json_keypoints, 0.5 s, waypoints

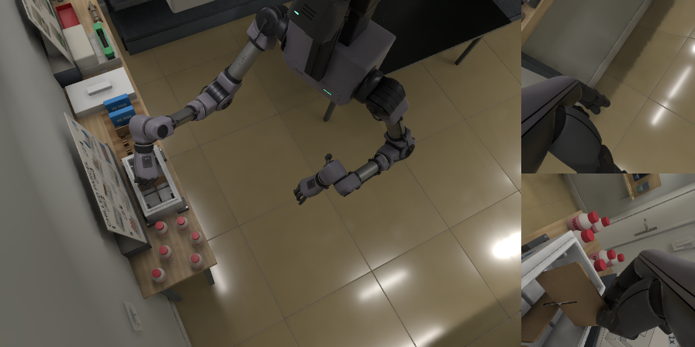R 681 -268 1009, 47 -12 -87, 36 93 7, 0, tips 15 39 124, 21 52 126, 5 53 125, -12 43 55, -28 40 51. L 241 204 872, -22 25 -94, -67 66 33, 96, tips 15 12 123, 26 -105 124, 5 -106 125, -16 -106 122, -40 -102 103. Base. Camera 856 296 2369, -33 -18 -93, -63 77 7
{"right": {"points": [624.4, -253.6, 1113.9, 677.6, -276.8, 1008.4, 684.8, -258.2, 1009.8], "thumb": [14.9, 38.9, 124.2], "index": [20.8, 52.2, 126.0], "middle": [5.0, 52.6, 125.0], "ring": [-11.8, 43.1, 55.5], "little": [-27.7, 40.0, 51.0]}, "left": {"points": [267.3, 174.3, 985.4, 202.3, 242.7, 891.2, 280.4, 165.9, 853.0], "thumb": [15.0, 12.0, 123.1], "index": [25.9, -105.4, 124.4], "middle": [5.0, -106.2, 125.3], "ring": [-16.1, -106.3, 121.7], "little": [-39.7, -102.0, 103.2]}, "base": [0.0, 0.0, 0.000]}

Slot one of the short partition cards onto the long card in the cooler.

{"right": {"points": [624.5, -253.7, 1071.8, 677.8, -277.0, 966.3, 685.0, -258.4, 967.8], "thumb": [15.9, 51.0, 120.3], "index": [19.9, 44.5, 123.2], "middle": [5.0, 48.5, 123.0], "ring": [-11.7, 43.1, 55.4], "little": [-27.5, 40.0, 50.9]}, "left": {"points": [267.2, 174.2, 985.4, 202.3, 242.6, 891.3, 280.4, 165.8, 853.0], "thumb": [15.0, 11.9, 123.1]}, "base": [0.2, -0.1, 0.000]}
